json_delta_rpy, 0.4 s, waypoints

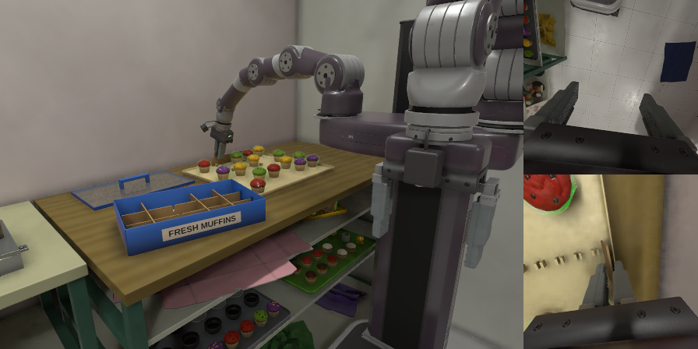R -6 -804 48, 1 -27 -96, 2 -96 27, 14. L 466 174 173, 0 0 -100, 0 100 0, 94. Base. Camera 849 275 358, -69 -66 -28, -69 72 -2

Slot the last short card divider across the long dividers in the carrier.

{"right": {"position": {"x": 0.4, "y": 5.9, "z": -12.4}, "rotation": {"roll": -0.3, "pitch": 0.0, "yaw": 0.0}}, "left": {"position": {"x": 0.0, "y": 0.0, "z": -0.1}}, "base": {"forward": 0.0, "left": 0.1, "turn_left": 0.0}}
